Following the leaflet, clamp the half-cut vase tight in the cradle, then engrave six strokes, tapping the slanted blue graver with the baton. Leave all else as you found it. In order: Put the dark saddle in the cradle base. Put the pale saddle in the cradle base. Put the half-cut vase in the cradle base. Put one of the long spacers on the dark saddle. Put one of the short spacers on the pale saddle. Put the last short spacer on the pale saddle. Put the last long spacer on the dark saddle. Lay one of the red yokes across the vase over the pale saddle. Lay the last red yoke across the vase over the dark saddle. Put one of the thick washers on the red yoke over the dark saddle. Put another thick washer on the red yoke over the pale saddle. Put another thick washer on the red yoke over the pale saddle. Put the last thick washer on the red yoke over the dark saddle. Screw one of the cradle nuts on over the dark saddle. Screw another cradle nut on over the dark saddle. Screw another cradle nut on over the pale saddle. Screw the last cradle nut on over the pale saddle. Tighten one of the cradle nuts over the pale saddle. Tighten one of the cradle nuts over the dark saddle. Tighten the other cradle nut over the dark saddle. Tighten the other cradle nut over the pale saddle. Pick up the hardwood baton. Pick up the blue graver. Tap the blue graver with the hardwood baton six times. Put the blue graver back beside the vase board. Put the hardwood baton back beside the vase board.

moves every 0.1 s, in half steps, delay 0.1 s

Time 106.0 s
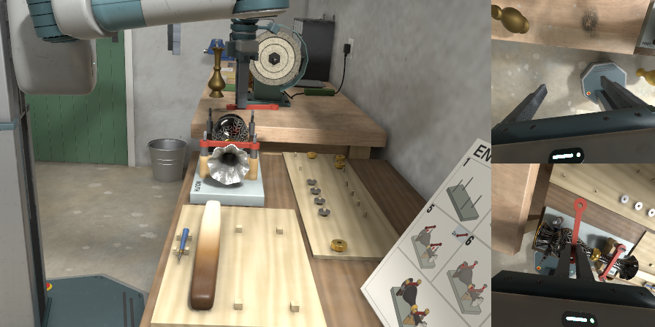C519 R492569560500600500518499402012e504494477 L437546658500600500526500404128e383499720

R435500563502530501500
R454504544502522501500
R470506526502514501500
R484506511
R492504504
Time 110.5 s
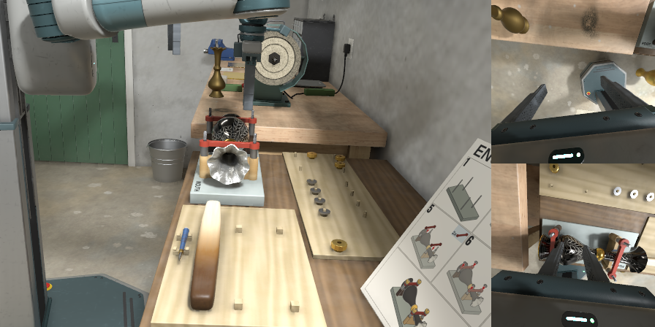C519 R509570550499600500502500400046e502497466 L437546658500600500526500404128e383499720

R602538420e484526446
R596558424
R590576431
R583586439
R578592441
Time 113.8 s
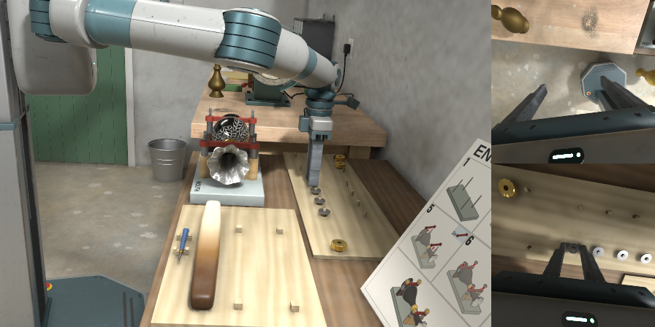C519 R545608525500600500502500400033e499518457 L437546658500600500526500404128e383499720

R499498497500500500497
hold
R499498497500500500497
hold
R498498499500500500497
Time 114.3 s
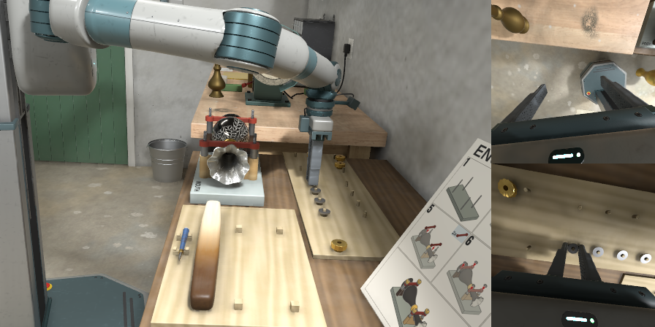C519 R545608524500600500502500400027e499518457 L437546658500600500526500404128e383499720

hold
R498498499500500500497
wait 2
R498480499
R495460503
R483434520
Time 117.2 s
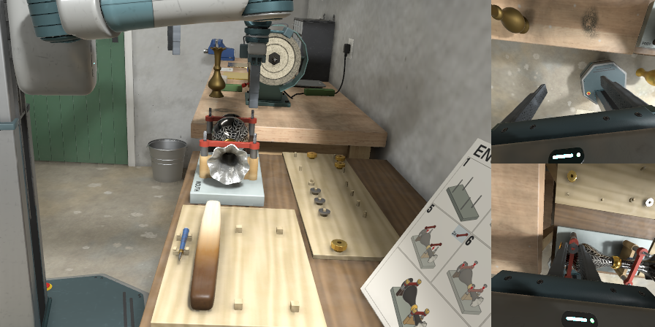C519 R506571571500600500502500400026e506497486 L437546658500600500526500404128e383499720

R499500496
hold
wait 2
R497504497
R497510497
R497514497
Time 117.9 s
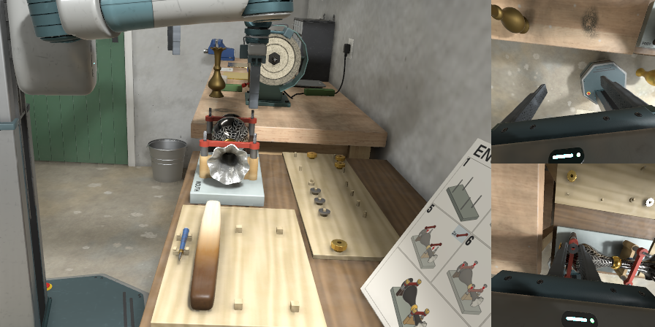C519 R506572570500600500502500400026e506498486 L437546658500600500526500404128e383499720

R499514497
R499518497
R499522497
R499528497
R499528497
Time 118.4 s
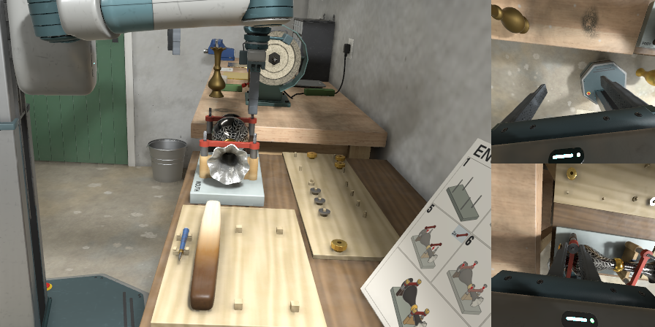C519 R506578570500600500502500400026e506501486 L437546658500600500526500404128e383499720

R499520497e501508503
hold
R499500497
hold
hold
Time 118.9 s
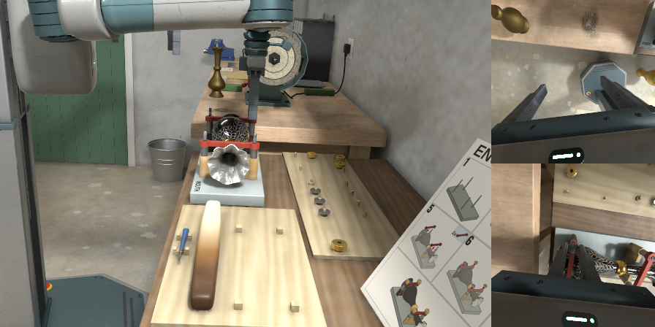C519 R506580570500600500502500400026e507501486 L437546658500600500526500404128e383499720

R499498497500500500505
hold
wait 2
R499496497
R499480497
R500460494
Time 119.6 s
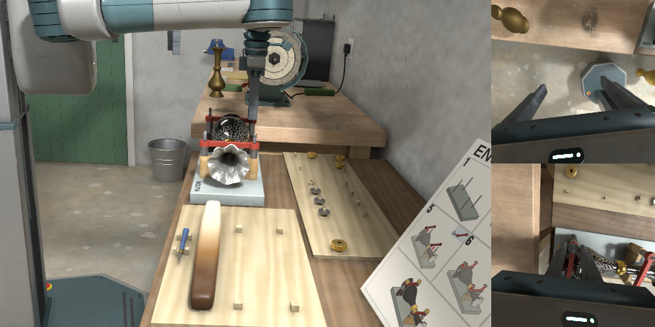C519 R506579570500600500502500400031e506501486 L437546658500600500526500404128e383499720

R508440482
R520434464
R540454435
R555484411500500500515
R563510397
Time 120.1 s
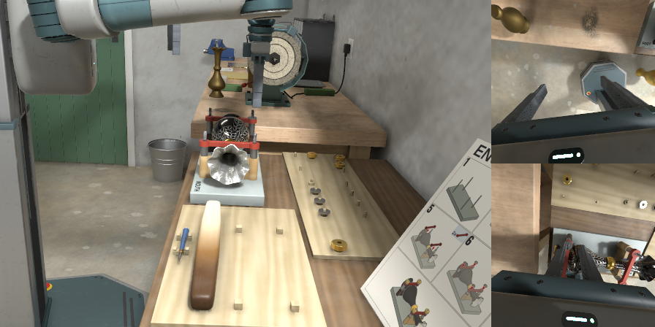C519 R510569564500600500502500400031e504496477 L437546658500600500526500404128e383499720

R567526392
R566538395e478526419
R563548398e479528430
R560556402e479532436
R558562405e478536438
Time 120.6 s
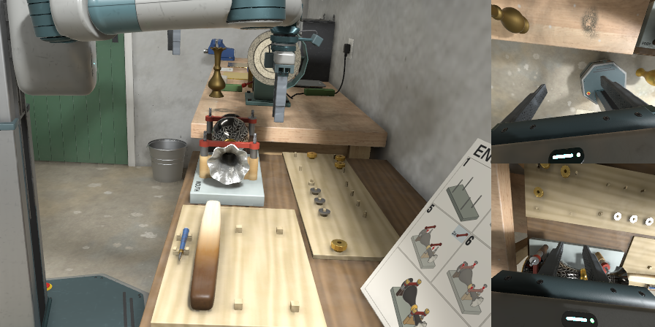C519 R525576541500600500502500400046e499502459 L437546658500600500526500404128e383499720

R559564404
R558566405
R558564407
R554558412
R548550423
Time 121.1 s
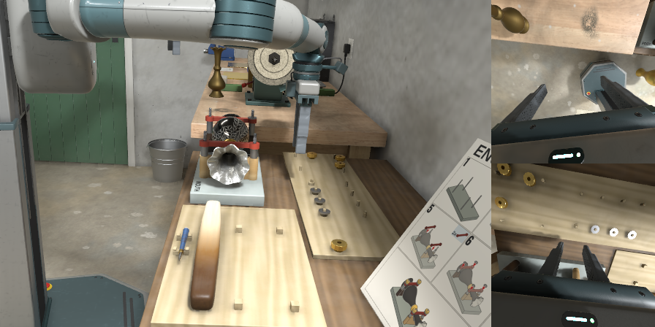C519 R539591519500600500502500400046e495510448 L437546658500600500526500404128e383498720

R540542435
R528532452
R519522466
R510510482
hold
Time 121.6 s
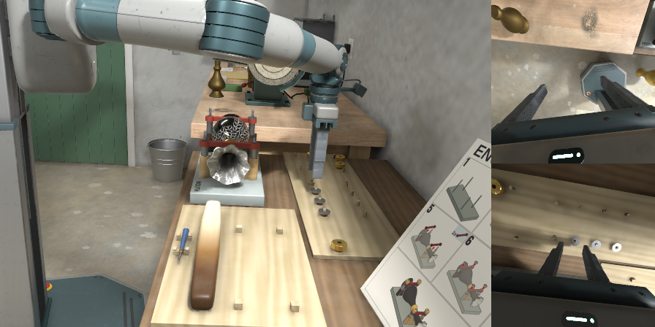C519 R545599509500600500502500400046e493514444 L437546658500600500526500404128e383498720

hold
R498498499
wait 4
R497498501
hold
hold
R499512502500500500497
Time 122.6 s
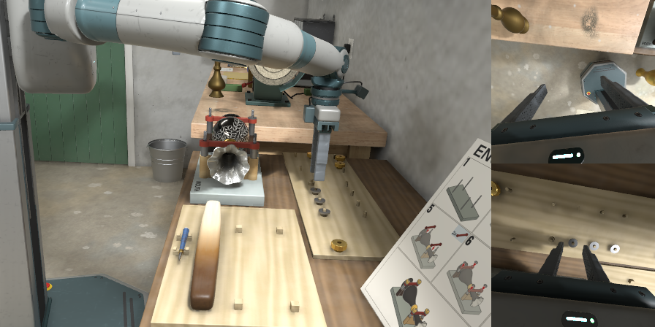C519 R545599509500600500502500400046e493514444 L437546658500600500526500404128e383498720

R500526500
R500540500500500500497
R500544500500500500497
R498538499500500500497
R498528499
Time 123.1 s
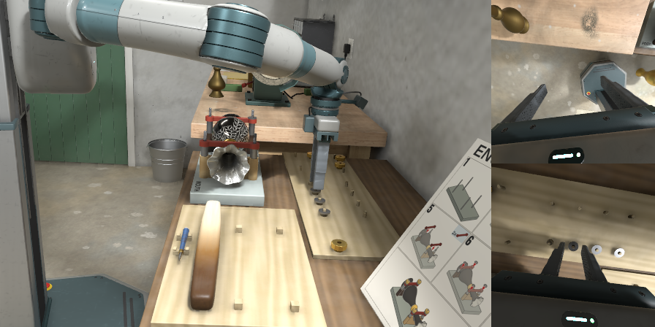C519 R546607510500600500502500400039e493517446 L437546658500600500526500404128e383498720

hold
hold
hold
R498498499500500500497
hold
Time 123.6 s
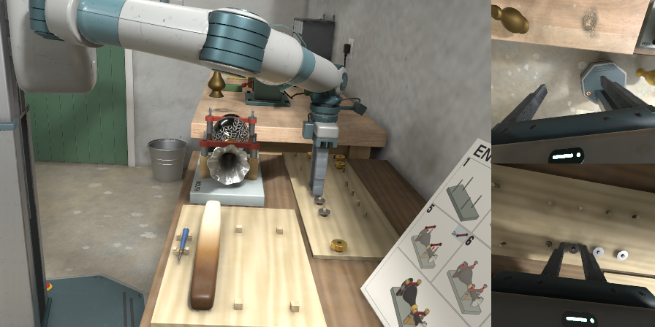C519 R546608510500600500502500400036e493519446 L437546658500600500526500404128e383498720

R498498499500500500497
hold
R498498499501500498497
hold
R498498499500500500497
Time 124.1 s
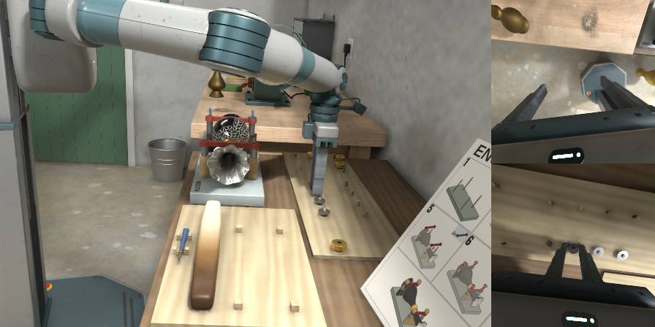C519 R546608510500600500502500400030e493519446 L437546658500600500526500404128e383498720

hold
R498498499500500500497
Re504494506
R498498499500500500497
hold
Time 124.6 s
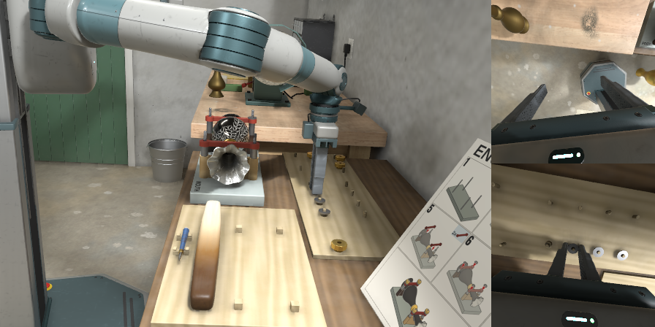C519 R546608510500600500502500400026e494518446 L437546658500600500526500404128e383499720

hold
hold
R498476499
R494452500
R473420504
R451402509
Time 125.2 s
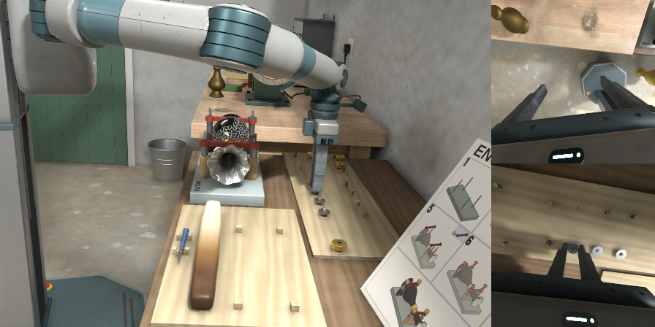C519 R545604510500600500502500400026e493515445 L437546658500600500526500404128e383499720

R430392513
R419390516
R413392516e481450475
R408396516e483452480
R401410520e485460482
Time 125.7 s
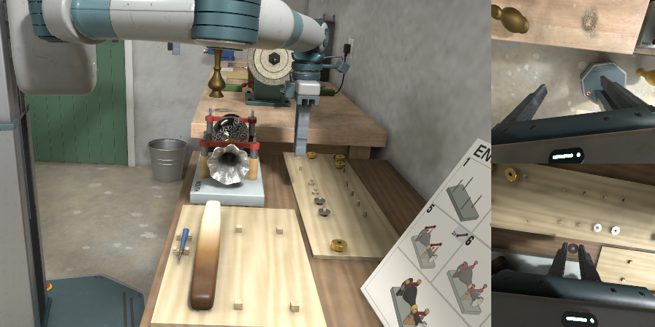C519 R530581513501600500502500400026e488504438 L437546658500600500526500404128e383499720

R392432521e487466487
R394464520
R408490518
R437512511501500503500
R467522506
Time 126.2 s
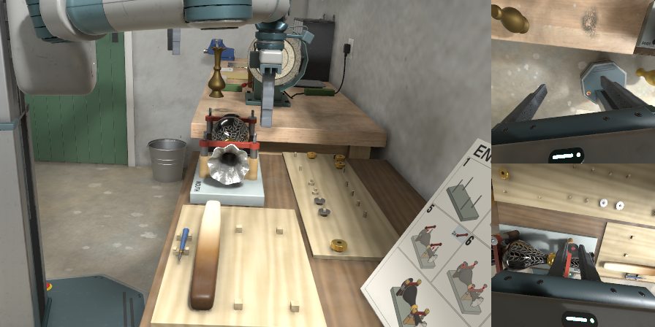C519 R510571517501600500502500400026e486500436 L437546658500600500526500404128e383499720

R487518502
R494510500
hold
hold
hold
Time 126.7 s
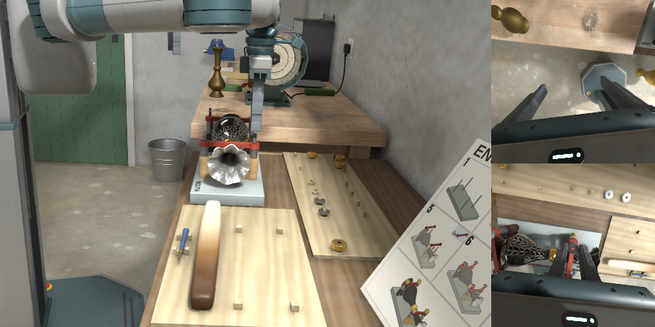C519 R507574518500600500502500400026e486502435 L437546658500600500526500404128e383499720

R498506499
R498512499
R498516499
R498516499
R498518499
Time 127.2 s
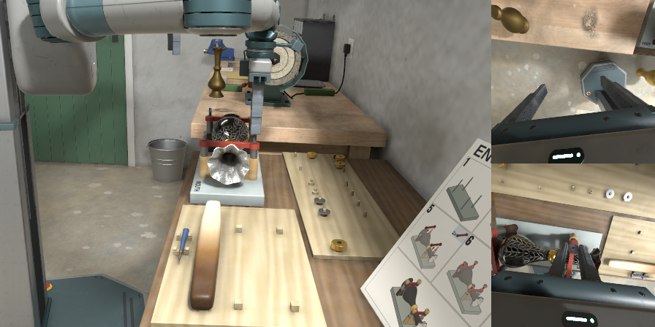C519 R507576518500600500502500400026e486503435 L437546658500600500526500404128e383499720

R498522499
R498528499
R498528499
R498520499
hold
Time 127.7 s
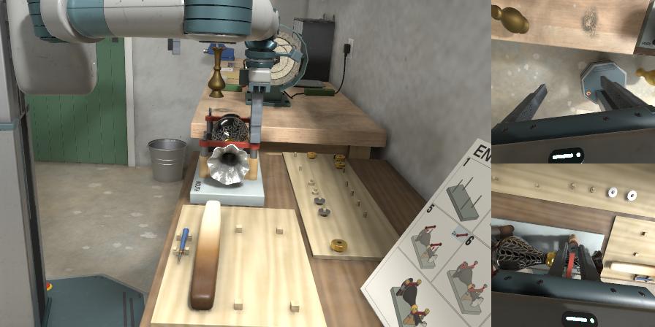C519 R507582518500600500502500400026e487506436 L437546658500600500526500404128e383499720

hold
hold
R498498499500500500512
hold
hold
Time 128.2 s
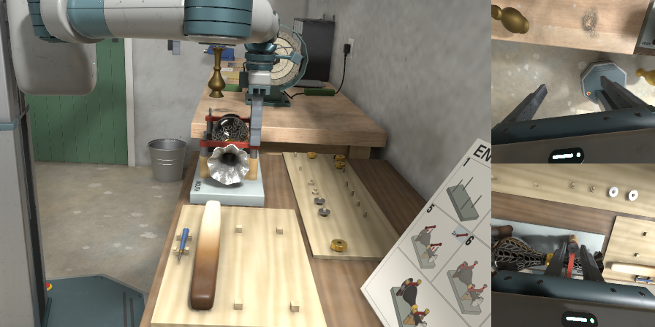C519 R507582518500600500502500400038e487506436 L437546658500600500526500404128e383499720

hold
R498496499
R498480499
R499460497
R502430492e494464498
R511416485
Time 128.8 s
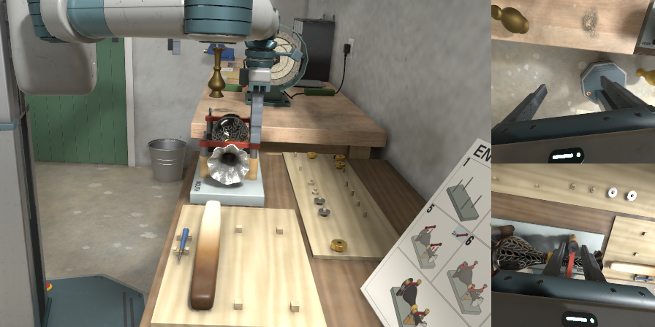C519 R507577518500600500502500400038e486503435 L437546658500600500526500404128e383499720

R538436462
R560476438500500500508
R579516421
R582538417
R579554421
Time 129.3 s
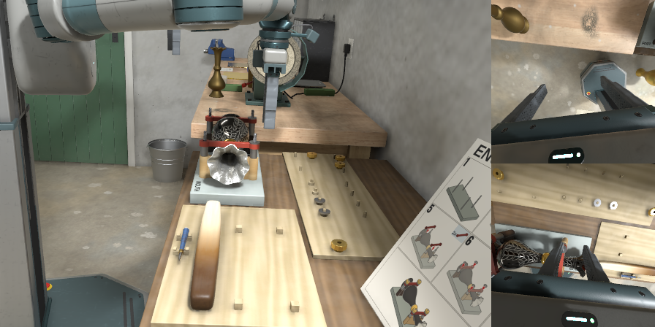C519 R520572506499600500502500400046e481503429 L437546658500600500526500404128e383499720

R573566425e490526486
R570574428
R569576430
R569576432
R564572435
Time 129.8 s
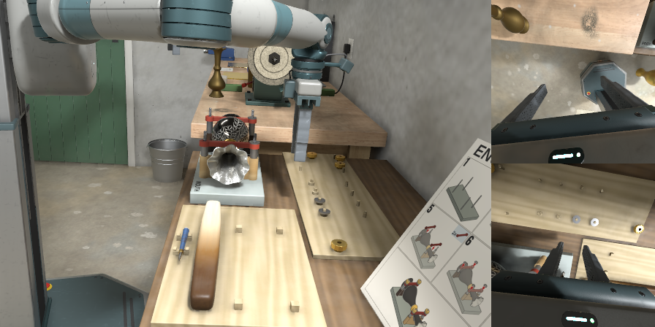C519 R534586491499600500502500400046e480509427 L437546658500600500526500404128e383499720

R554562444
R547550454
R535534465
R525522476
R513510485
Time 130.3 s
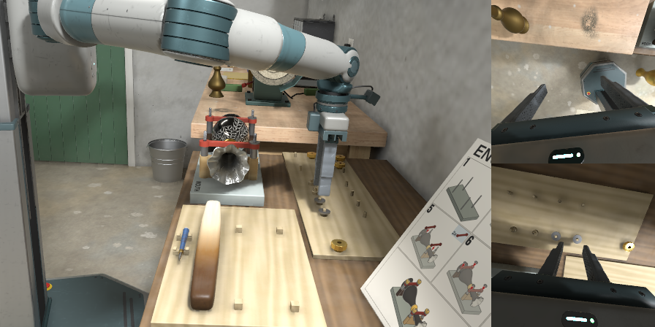C519 R545598481499600500502500400046e480513428 L437546658500600500526500404128e383499720

hold
hold
hold
R497512501500500500497
R497526501
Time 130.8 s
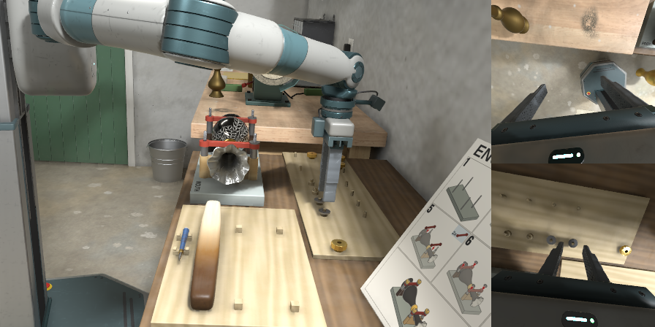C519 R546600480500600500502500400043e480514428 L437546658500600500526500404128e383499720

R499540502500500500497
R500544500
R500538500
R498528499e508506509
R498514499
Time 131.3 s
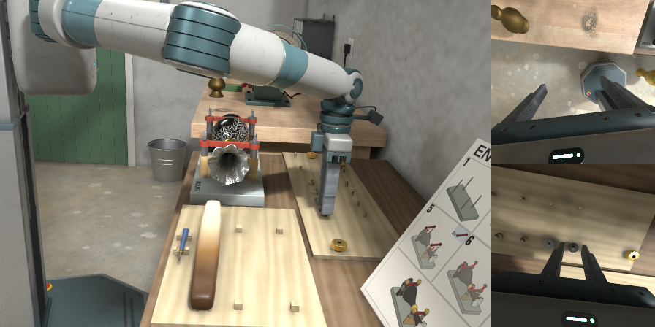C519 R546608480500600500502500400040e482517429 L437546658500600500526500404128e383499720

hold
hold
R498498499500500500497
hold
R498498499500500500497
